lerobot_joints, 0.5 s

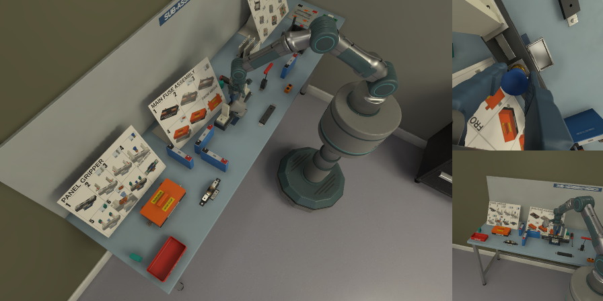R joints -46 53 78 0 50 -16, 488 470 131, -1 -1 -100, -88 47 1, 36. Torso joints 306. Base. Camera -131 1174 1334, 32 -35 -88, -66 -75 6
{"j1.pos": -45.6, "j2.pos": 52.6, "j3.pos": 78.2, "j4.pos": 0.2, "j5.pos": 49.9, "j6.pos": -16.2, "grip.pos": 40, "t1.pos": 306.0, "forward.pos": 0.0, "left.pos": 0.0, "turn_left.pos": 0.0}

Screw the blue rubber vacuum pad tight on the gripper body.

{"j1.pos": -45.6, "j2.pos": 53.7, "j3.pos": 76.1, "j4.pos": -0.1, "j5.pos": 50.2, "j6.pos": 19.5, "grip.pos": 29, "t1.pos": 306.0, "forward.pos": 0.0, "left.pos": -0.1, "turn_left.pos": 0.0}
